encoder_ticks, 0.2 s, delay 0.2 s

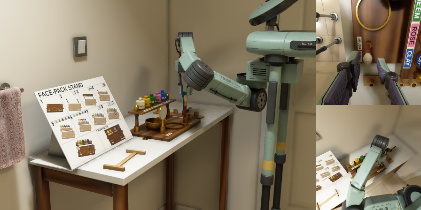R joints -72 109 55 123 53 105 29, 537 16 971, -1 -2 -100, 100 -3 -1, 31. Torso joints 544. Base. Camera -208 1742 1324, 45 -87 -22, -89 -46 0
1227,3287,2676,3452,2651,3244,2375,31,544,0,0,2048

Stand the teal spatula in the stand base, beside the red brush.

1313,3288,2673,3411,2657,3272,2486,24,544,0,0,2048
